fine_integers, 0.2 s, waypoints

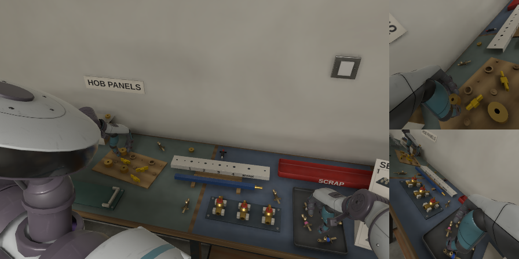R 690 -323 97, 3 12 -99, 70 70 11, 28, tips 21 24 153, 22 91 155, 9 54 93. L 649 530 39, 0 0 -100, -100 9 0, 27, tips 21 -33 153, 34 -78 154, 9 -82 154. Base. Camera -62 -386 954, 66 47 -59, 56 -82 -3
68951,-32259,9742,-11839,-28821,-1910,2803,2108,2449,15344,2172,9146,15464,878,5439,9274,64856,53041,3921,-21172,23202,-17,2679,2066,-3270,15330,3427,-7784,15439,919,-8194,15374,0,0,0

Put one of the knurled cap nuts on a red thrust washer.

68912,-32364,9810,-12045,-28714,-1837,2747,2120,2534,15296,2157,9078,15458,874,5360,9217,64899,49435,11921,-21057,23251,-70,1244,2296,-4667,15033,3243,-7021,15292,868,-7711,15187,-3,2,3
